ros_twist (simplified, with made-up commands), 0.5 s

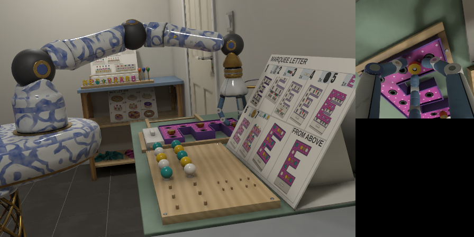R 634 -168 31, 0 0 -100, -98 -17 0, 33, tips 0 -25 146, 21 12 146, -21 12 146. Base. Camera -128 -1035 304, 51 83 -21, 84 -54 -7

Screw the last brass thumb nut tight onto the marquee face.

twist: {linear: {x: 0.000, y: 0.000, z: 0.000}, angular: {x: 0.00, y: 0.02, z: 2.23}}
gripper: {position: 0.037}
thumb: {thumb_x: 0.000, thumb_y: 0.000, thumb_z: 0.000}
index: {index_x: 0.002, index_y: 0.002, index_z: 0.000}
middle: {middle_x: 0.002, middle_y: -0.001, middle_z: 0.001}
cmd_vel: {linear: {x: 0.000, y: 0.000}, angular: {z: 0.000}}
